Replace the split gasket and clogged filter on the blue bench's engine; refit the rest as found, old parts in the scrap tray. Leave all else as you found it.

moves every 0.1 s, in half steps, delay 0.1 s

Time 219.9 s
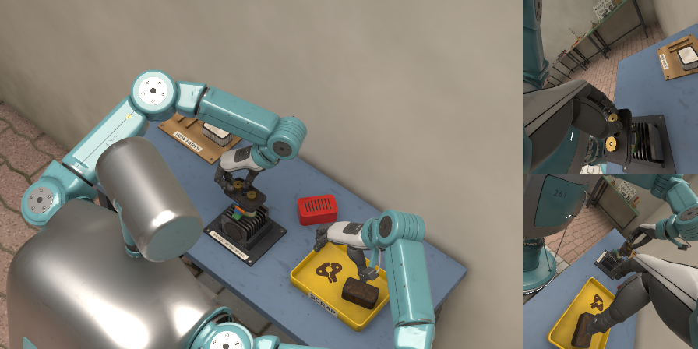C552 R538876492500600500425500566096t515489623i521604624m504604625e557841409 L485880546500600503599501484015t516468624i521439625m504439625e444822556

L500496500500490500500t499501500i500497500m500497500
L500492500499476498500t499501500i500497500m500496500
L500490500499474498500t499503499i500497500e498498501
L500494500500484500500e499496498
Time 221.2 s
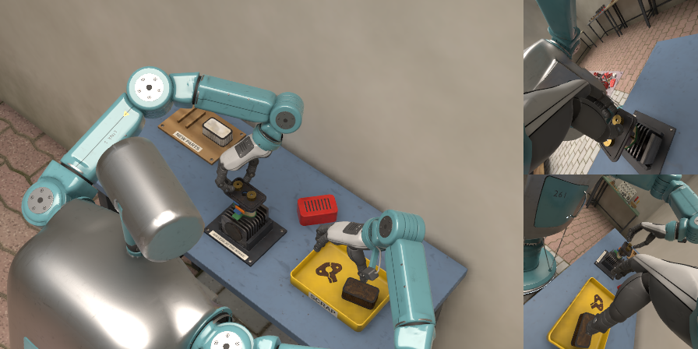C552 R538876492500600500425499566096t515489623i521604624m504604625e557842409 L485877545500600501583500556025t515473624i521433625m504433625e438822562

L499500498500380500500e417520563
L498500497498380501500e405542567
L499500498499380498500
L500498500499380498500
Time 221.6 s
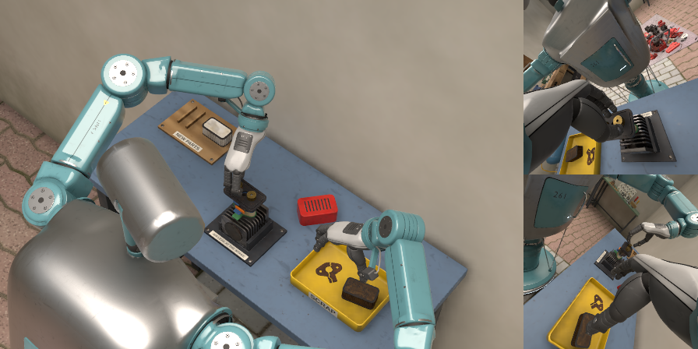C552 R538875492500600501425499566096t515489623i521604624m504604625e557841409 L485877545499600501509499600025t515473624i521433625m504433625e419827574

L501500497500380500500
L502500499500384500500e406456501
L502500499501388497500
L501498497501394497500e446410459
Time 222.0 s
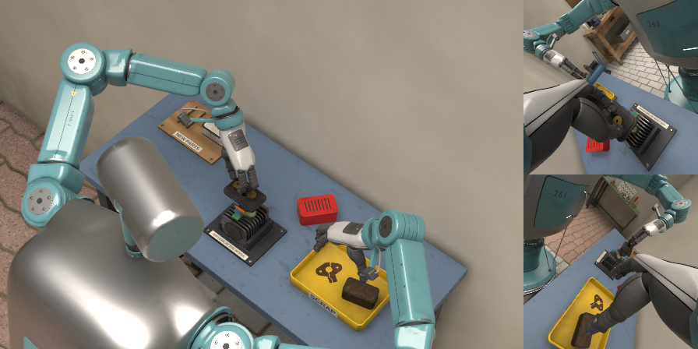C552 R538876492500600500425499566096t515489623i521604624m504604625e557841409 L485877545498600500438499578025t515473624i521433625m504433625e404822576

L501498497499402498500
L503500498499408498500e510366397
L502500499499422498500
L499498503500438500500e537402383
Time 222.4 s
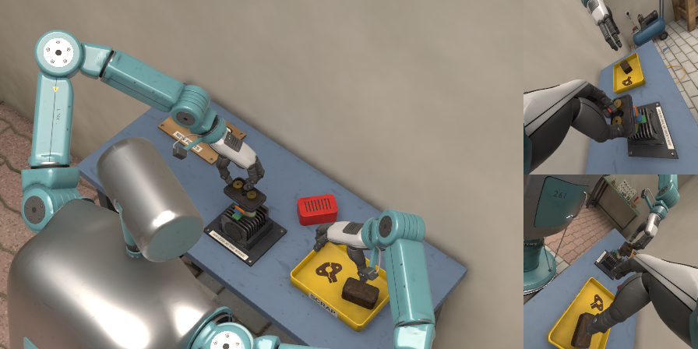C552 R538876492500600500425500566096t515489623i521604624m504604625e557841409 L485878544499600500401499517025t515473624i521433625m504433625e398800563

L499498503500446500500e532442415
L499500503500448500500e525468444
L501500502500442500500e521484467
L503500501500426500500e524498486
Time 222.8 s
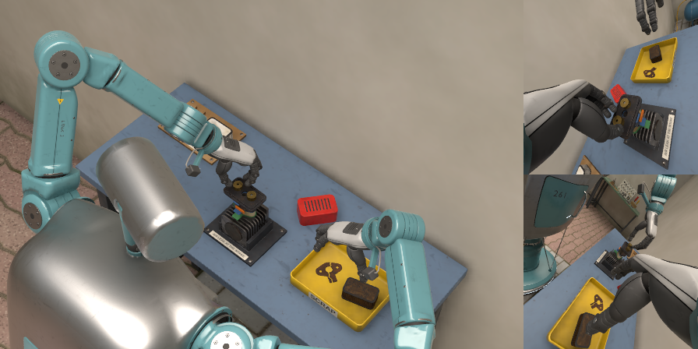C552 R538876492500600500425500566096t515489623i521604624m504604625e557841409 L485877545499600500405499470025t515473624i521433625m504433625e405784542

L504500502499410498500e537510504
L504500502501398497500e554524519
L501498502501388497500e571538527
L499500503500382500500e586556534
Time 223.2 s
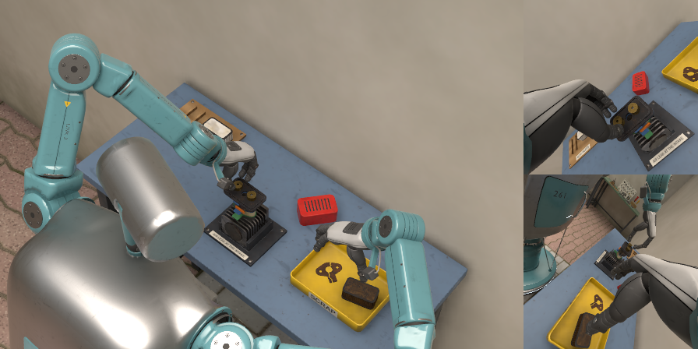C552 R538875492500600500425500566096t515489623i521604624m504604625e557841409 L486877545500600500436500423025t515473624i521433625m504433625e412787544

L499500503498378501500e591572538
L497504502498378501500e586564517
L497508502501380502500
L497512502501380502500t501497500i500504500m501504500
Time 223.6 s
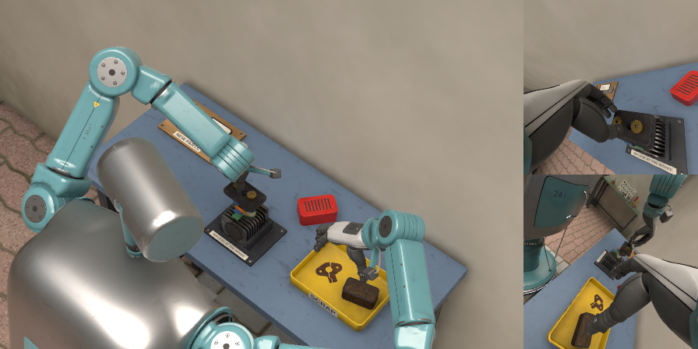C552 R538876492500600500425500566096t515489623i521604624m504604625e557841409 L486878546501600499528499404025t515473624i521433625m504433625e434801548

L498516501500382500500
L498514501500418500500i500504500m500504500
L498506501t500502500i500504500m500504500e513518505
L498500501500502500500i500504500m500504500
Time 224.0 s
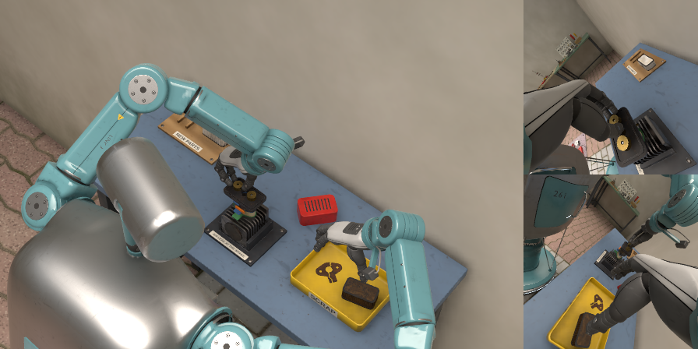C552 R538876492500600500425500566096t515489623i521604624m504604625e557841409 L485880546500600500583500445019t515471624i521437625m504437625e441807547

L500500500500518500500i500504500m500504500
L502500499500552500500i500505500m500504500
L503500501500590500500t500501500i500505500m500499500
L502500499500614500500t500500501i500501500m501500500
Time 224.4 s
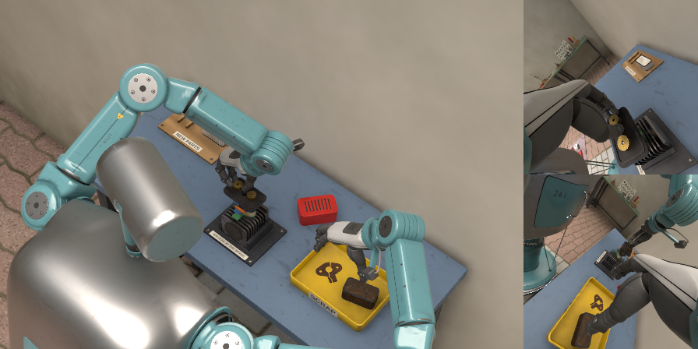C552 R538876492500600500425499566096t515489623i521604624m504604625e557841409 L485880546500600500566500425017t515473624i521441626m504441625e438805549

L502500499500620500500t501492499i499505498m500502499
L502500496500620500500t501484496i499509496m500506498
L502500496500620500500t502480494i499512495m500507497
L501500497499620498500t501482494i499512495e403516563
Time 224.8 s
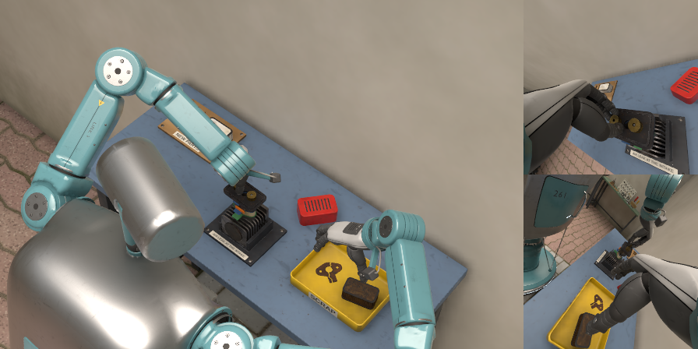C552 R538876492500600501425499566096t515489623i521604624m504604625e557841409 L486880546500600500484500401013t516470624i521442625m504442625e423804559

L498500497497620499500t501481494i499514495m500508497
L498500497500616500500
L496500498500610500500t500482494e410550549
L496500498500602500500
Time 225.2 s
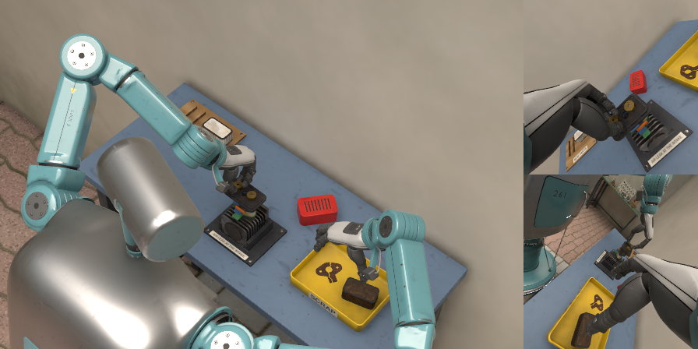C552 R538876492500600501425499566096t515489623i521604624m504604625e557841409 L486880545500600500415500448012t516469624i521442625m503442625e403812571

L496500501498592501500
L497500502498584501500
L498500501498582501500
L497500502498584501500e504584531
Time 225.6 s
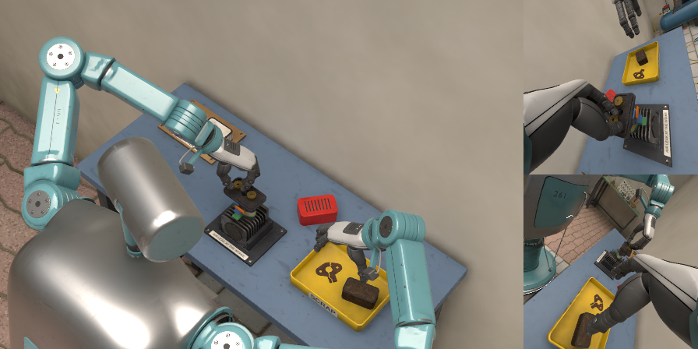C552 R538876492500600501425499566096t515489623i521604624m504604625e557841409 L485880544500600500401500513012t516469624i521442625m503442625e395822577

L497500502498586501500e523606530
L498500504499596503500e550600520
L498500504499610503500
L498502504498618501500
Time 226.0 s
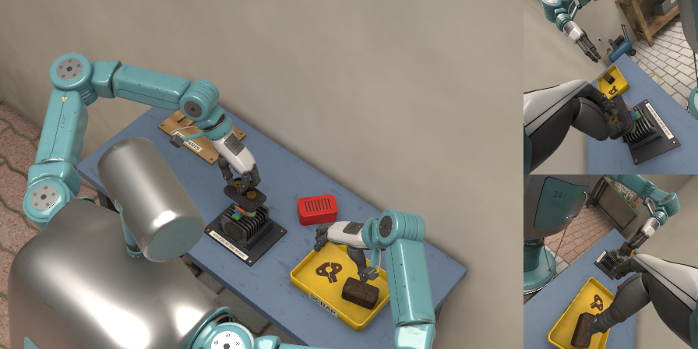C552 R538875492500600501425500566096t515489623i521604624m504604625e557841409 L485880545500600501430499572012t516469624i521442626m503442625e404841581

L498500504498622501500t499483495m501509496
L498500504499622503500e607500469
L499500506501622502500
L501500504501622502500e600478452
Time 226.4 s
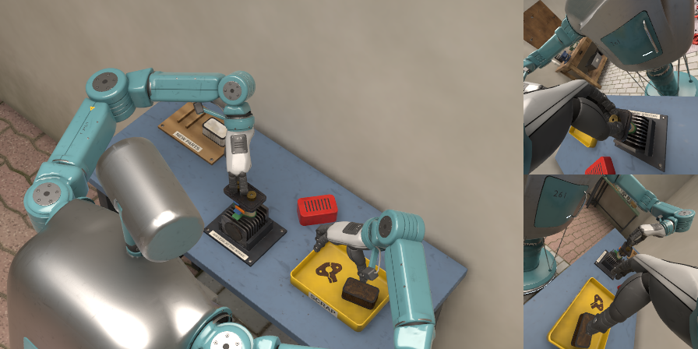C552 R538876492500600500425500566096t515489623i521604624m504604625e557841409 L484880545501600500511500599012t515469624i521442626m503442625e424844575

L502502503502622503500e590450444
L502500503502622503500e574422438
L502500503503622501500e560412435
L504500502503622501500e542418438
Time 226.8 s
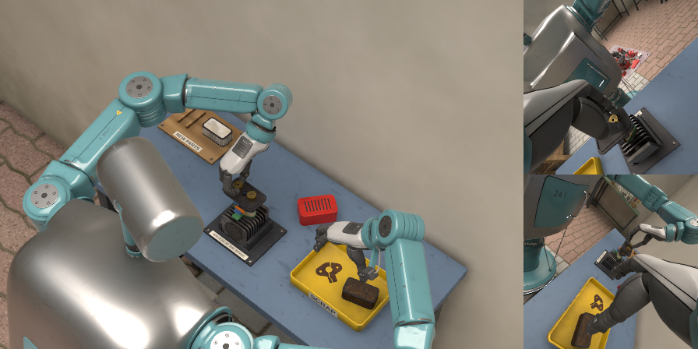C552 R538876492500600500425500566096t515489623i521604624m504604625e557841409 L484880546501600500584499554012t515469624i521443625m503442625e439831564

L504500502503620501500t500484495i499512495m501508497e527434448
L503500501502588503500t500493498i499506498m501504499
L502500499502544503500t501500500i500499500m500499500
L502498499501512502500t500501500e501494494
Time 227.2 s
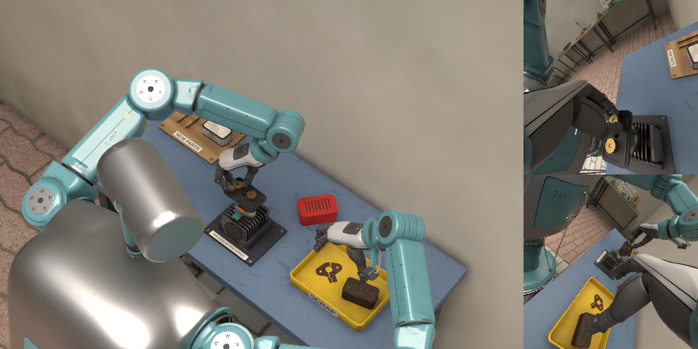C552 R538876492500600500425500566096t515489623i521604624m504604625e557841409 L485880546501600500599499488012t515470624i521443625m504442625e443822557

L500496500500496500500t500501500i500498500m500498500
L500494500500484500500t499502500i500498500m500498500e498492497
L500492500500472500500t500503500i500497500m500496500
L500490500502474499500t500505500i500492500m500493500
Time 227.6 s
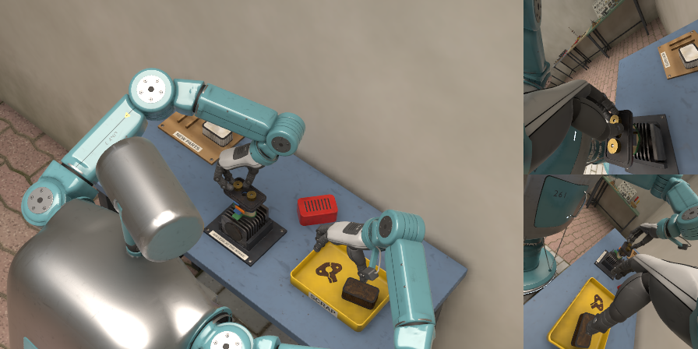C552 R538876492500600500425500566096t515489623i521604624m504604625e557841409 L485879546500600500600500490018t515473624i521440626m503439626e443821556

Lt500502500
Lt500499500i500495500
Lt500498500
hold
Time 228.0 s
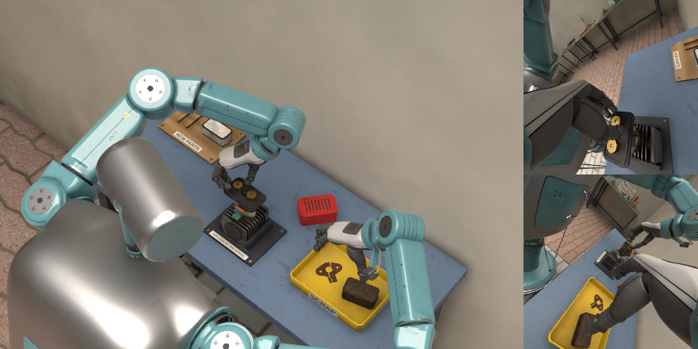C552 R538876492500600500425499566096t515489623i521604624m504604625e557841409 L485878546501600501600499499026t515474624i521433626m503433626e443821557

L500500500498492501500m501500500
L500496500498452501500e498502504
L499494498500406500500
L497494499500384500500e466504532
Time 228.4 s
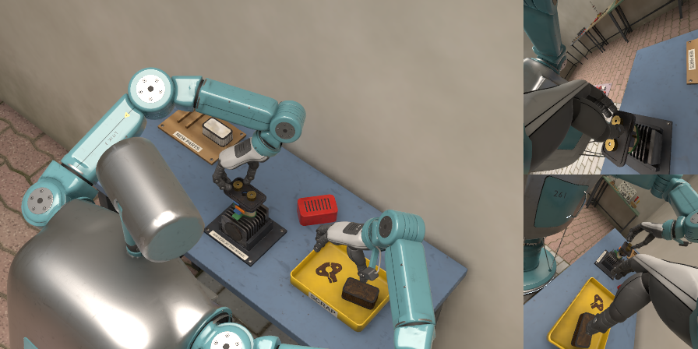C552 R538876492500600501425499566096t515489623i521604624m504604625e557841409 L485878546500600500597500522026t515474624i521433626m504433626e442821557

L497498499498380501500
L499500498500380500500e431518559
L501500497500380500500e412536567
L499500498499380498500e398536564
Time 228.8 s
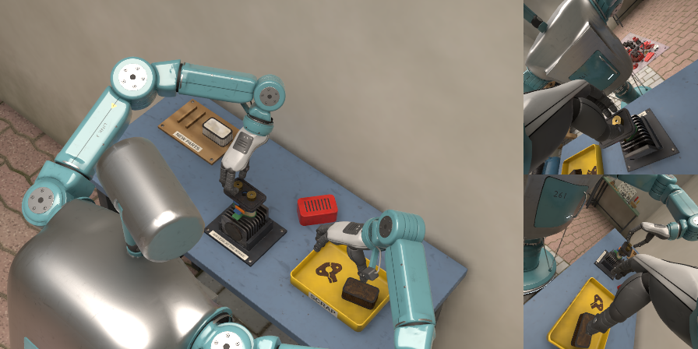C552 R538876492500600501425499566096t515489623i521604624m504604625e557841409 L485878545500600501535499594026t515474624i521433626m504433626e427825570

L499500498499380498500
L501498497499380498500e393484527
L502500496500380500500
L501500497499384498500e414444491
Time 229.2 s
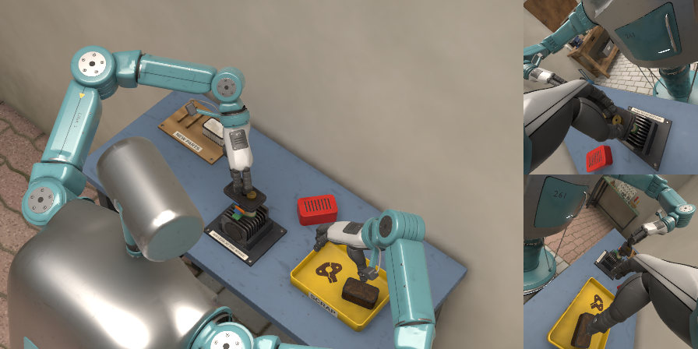C552 R538875492500600501425499566096t515489623i521604624m504604625e557841409 L485877545499600501449499586026t515474624i521433626m504433626e406824576

L502500499499386498500
L502498499501394497500e459398446
L504498495502404499500
L502500496500414500500e526362381
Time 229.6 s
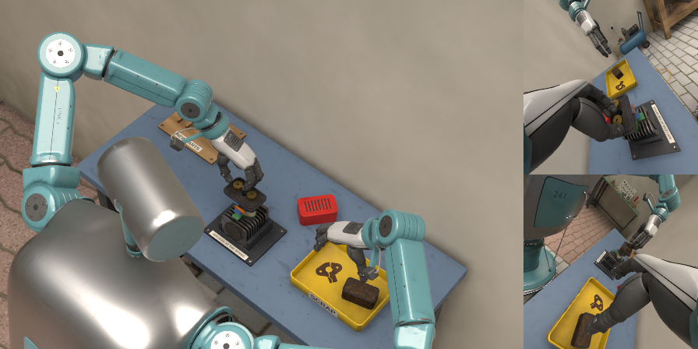C552 R538875492500600500425500566096t515489623i521604624m504604625e557841409 L485878545500600501404499526026t515474624i521433626m504433626e397803565

L500500500499432498500
L499498503499448498500e530432409
L499500503500454500500e521466445
L501500502500454500500e519480460
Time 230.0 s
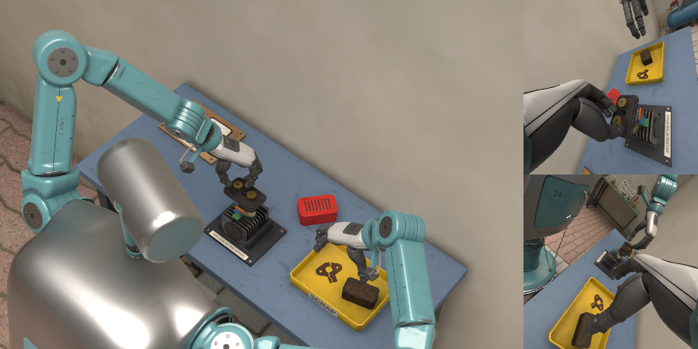C552 R538876492500600500425499566096t515489623i521604624m504604625e557841409 L485878545500600500401500488026t515474624i521433626m504433626e402787548

L502500499500452500500e519486470
L504498499499436498500e521498488
L504500502499416498500e532510508
L502500503500402500500e551522518
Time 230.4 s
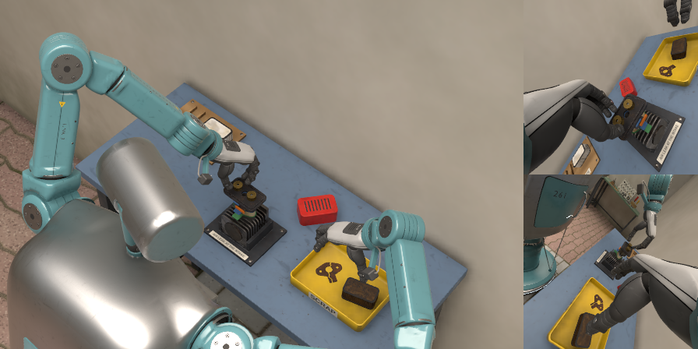C552 R538876492500600500425500566096t515489623i521604624m504604625e557841409 L485878545500600500419500441026t515474624i521433626m504433626e408786543

L502500503500390500500e570536525
L501500502500382500500e585552532
L499500503500380500500e591570538
L498502504500380500500e589578531
